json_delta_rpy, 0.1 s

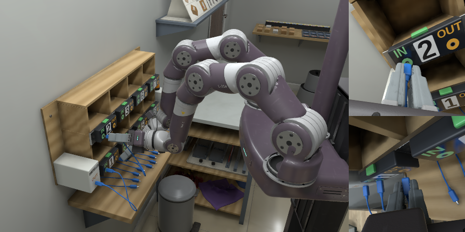R 564 -155 155, 68 37 -63, -20 -74 -65, 12. L 582 -71 299, 98 -16 -11, -20 -77 -61, 12. Base. Camera 325 837 902, 4 -87 -48, -100 -7 3

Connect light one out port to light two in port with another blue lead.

{"right": {"position": {"x": 3.7, "y": -0.6, "z": 0.4}, "grip": 0.00}, "left": {"position": {"x": 3.5, "y": -0.9, "z": 0.6}, "grip": 0.00}}
